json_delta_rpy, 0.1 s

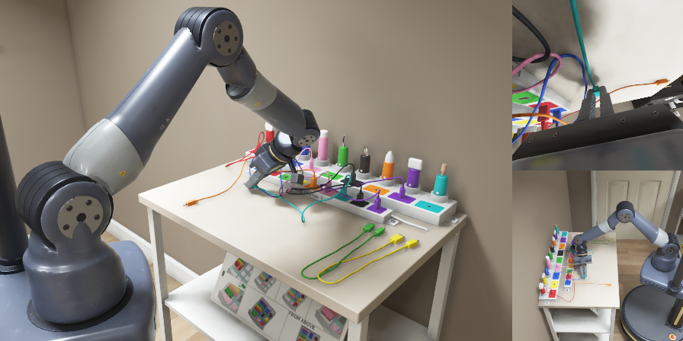R 468 347 27, -38 51 -77, -80 -60 0, 11. Base. Camera 151 -653 481, 29 88 -37, 95 -31 0

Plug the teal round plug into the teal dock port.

{"arm": {"position": {"x": -0.3, "y": 0.6, "z": 1.4}, "grip": 0.00}}
